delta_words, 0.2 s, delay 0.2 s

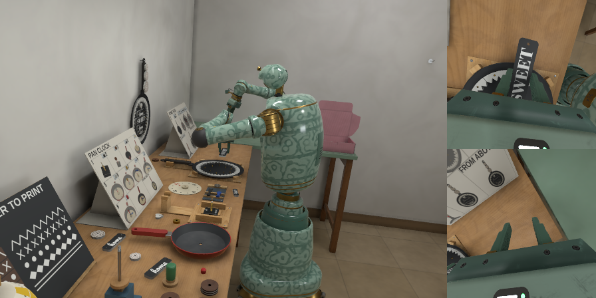R 65 416 2245, -31 94 15, 45 0 89, 44. L 46 545 1861, 5 95 32, 99 0 -15, 37. Base. Camera 631, 2 28 96, 100 -8 0

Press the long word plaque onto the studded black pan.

R right 0 tipaway 0 L left 22 down 13 near 93 ccw 1 close 4 B500500500
